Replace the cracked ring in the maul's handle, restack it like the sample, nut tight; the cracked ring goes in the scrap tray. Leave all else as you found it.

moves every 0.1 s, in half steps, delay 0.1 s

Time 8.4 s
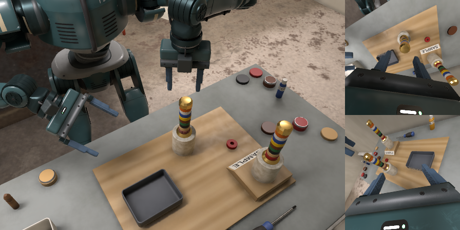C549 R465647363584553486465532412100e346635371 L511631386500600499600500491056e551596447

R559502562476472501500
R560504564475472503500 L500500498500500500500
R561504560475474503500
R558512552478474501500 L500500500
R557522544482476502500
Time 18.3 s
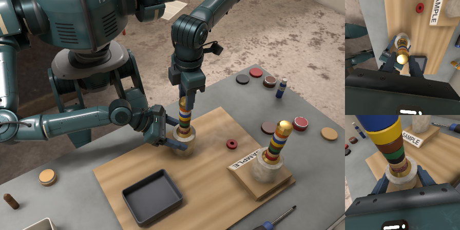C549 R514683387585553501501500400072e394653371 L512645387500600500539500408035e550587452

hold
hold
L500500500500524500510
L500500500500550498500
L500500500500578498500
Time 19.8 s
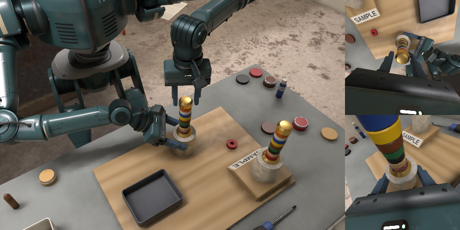C549 R514683387585553501501500400072e394653371 L512645387500600500400500494045e552594450

L500500500502610500500
L500500500502614500500
L500500500500612500500e501510496
L500500500500612500500
L500500500500612500500
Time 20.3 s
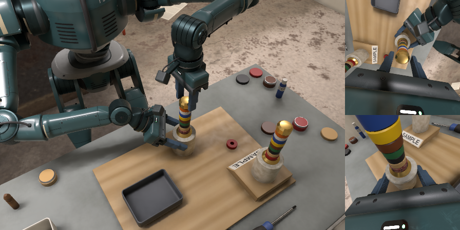C549 R514683387585553501501500400072e394653371 L512645387500600500455500589045e553597450

L500502500500610500500e500506498
L500500500500612500500
L500500500500612500500
L500500500502612500500
L500500500500612498500
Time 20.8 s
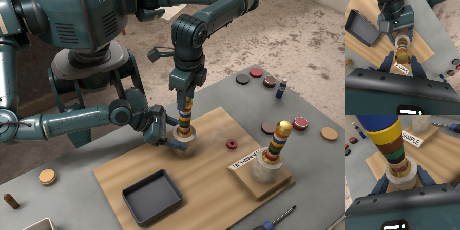C549 R514683387585553501501500400072e394653371 L512645387500600500554500584045e553600449

L500500500500612498500e500506498
L500500500502612500500
L500500500502606500460
L500500500500588500460
L500500500500560500461
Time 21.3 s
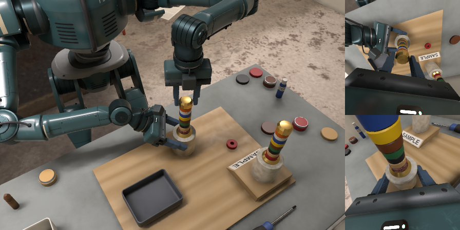C549 R514683387585553501501500400072e394653371 L512645387500600500600500498036e553602448

L500500500500512500500e500494502
L500500500500464500500
L500500500500424500500
L500500500500400500500
L500500500500390500500
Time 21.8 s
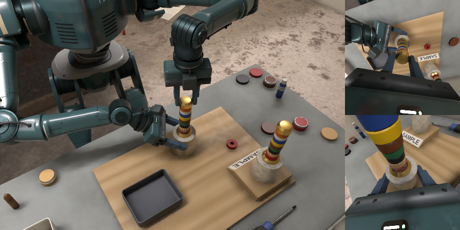C549 R514683387585553501501500400072e394653371 L512645387500600500598500520036e553602449

L500500500498388500500e499486504
L500500500498388500500
L500500500500388500500
L500500500500388500500
L500500500498390500500e499488504
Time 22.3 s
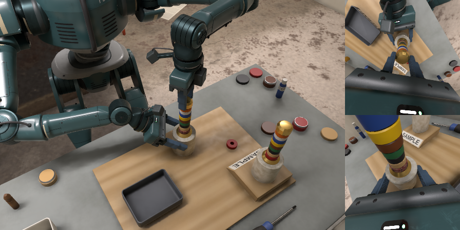C549 R514683387585553501501500400072e394653371 L512645387500600501531499595036e553599449

L500500500498390500500
L500500500498386500500
L500500500498386500500
L502500500498388500500e499486506
L502500500498388500500
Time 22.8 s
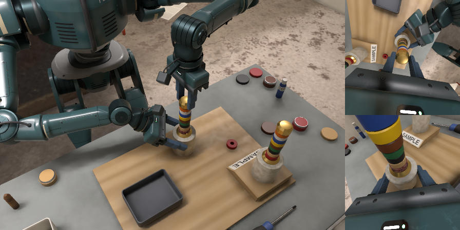C549 R514683387585553501501500400072e394653371 L512645387500600501433499575036e553597449

L500500500498388500500
L500500500500388498500
L500500500500388500500e496482503
L500500500500388500500
L500500502500390500500
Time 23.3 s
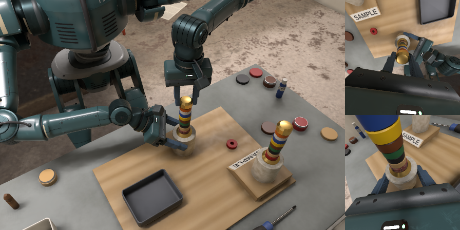C549 R514683387585553501501500400072e394653371 L512645387499600500402499479036e552594451

L500500500500390500500
L500500500500388500500
L500500500500388500500e496482503
L500500500500388500500
L500500500500390500500
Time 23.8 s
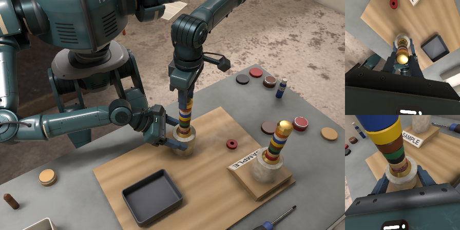C549 R514683387585553501501500400072e394653371 L512645387500600500469500405036e551590451

L500500500498392500500
L500500500498410500500
L500500500498436500500e496486503
L500500500500466500500
hold
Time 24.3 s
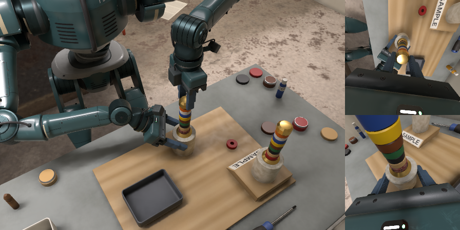C549 R514683387585553501501500400072e394653371 L512645387500600500546500411036e550587452

hold
L500500500500524500510
L500500500500550500500
L500500500500578500500
L500500500500600500500
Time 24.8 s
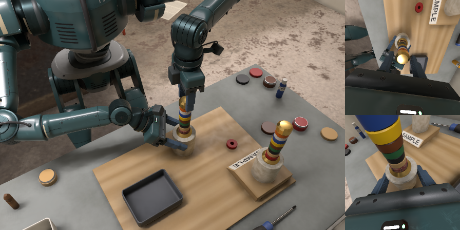C549 R514683387585553501501500400072e394653371 L512645387500600500524500403046e550587452

L500500500500608500500
L500500500500612500500e502508498
L500500500500612500500
L500500500500612500500
L500500500500612500500
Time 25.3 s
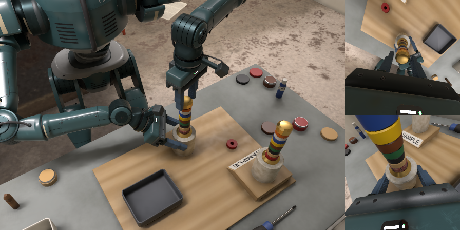C549 R514683387585553501501500400072e394653371 L512644387500600500429500429046e551590451

L500500500500612500500
L500500500500612498500
L500500500500612498500e501508496
L500500500500612500500
L500500500500612500500
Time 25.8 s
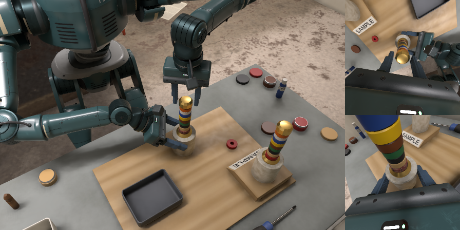C549 R514683387585553501501500400072e394653371 L512644387500600500403500526046e552594450

L500500500502612500500
L500502500502610500500e500506498
L500500498500612500500
L500500500500612500500
L500500500500610500500
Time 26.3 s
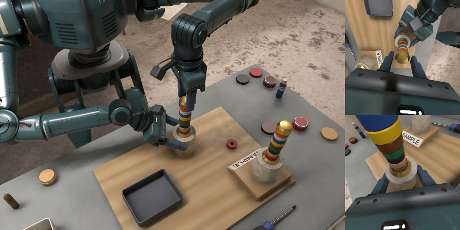C549 R514683387585553501501500400072e394653371 L512644387500600500474500597046e553597450

L500500500500610500500
L500500500500612500500e500506498
L500500500502612498500
L500500500500612498500
L500500500500610500500
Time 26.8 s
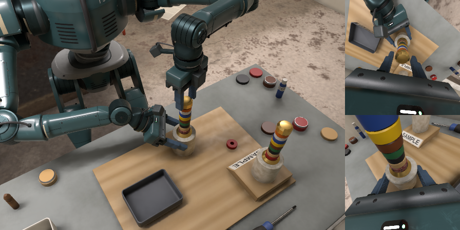C549 R514683387585553501501500400072e394653371 L512644387500600500571500571046e553600449

L500500500502612500500
L500500500502608500460e500504498
L500500500500590500460
L500500500500560500460
L500502500500510500490
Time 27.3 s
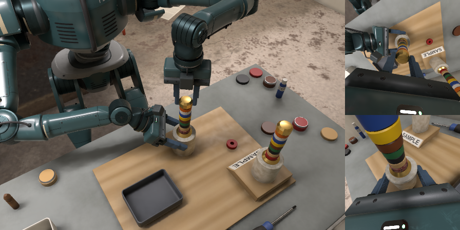C549 R514683387585553501501500400072e394653371 L512644387500600500599500486036e553602449

L500502500500464500490
L500502500500424500490
L500502500500398500500e499488504
L500502500500392500500
L500502500500390500500
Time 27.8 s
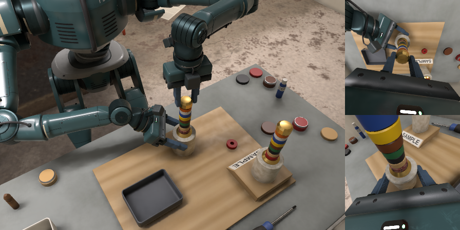C549 R514683387585553501501500400072e394653371 L512644387500600500595500531036e553601449

L500502500500388500500
L500502500500388500500
L500502500498388500500e499488504
L500502500498390500500
L500502500498388500500
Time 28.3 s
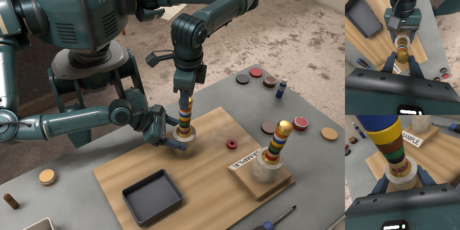C549 R514683387585553501501500400072e394653371 L512644387500600500511500599036e553599449

L500502500498386500500e499488504
L500502500498390500500
L500502500498390500500
L500502500498388500500e499488506
L500502500498388500500
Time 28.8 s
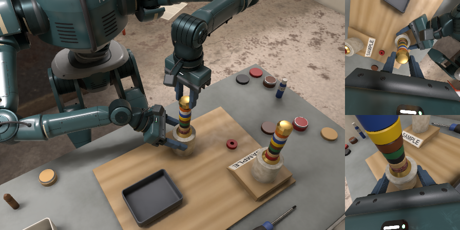C549 R514683387585553501501500400072e394653371 L512644387500600500420499559036e553596450

L500502500498388500500
L500502500500390500500
L500500500500388500500e496484501
L500500500500388500500
L500500500500388500500
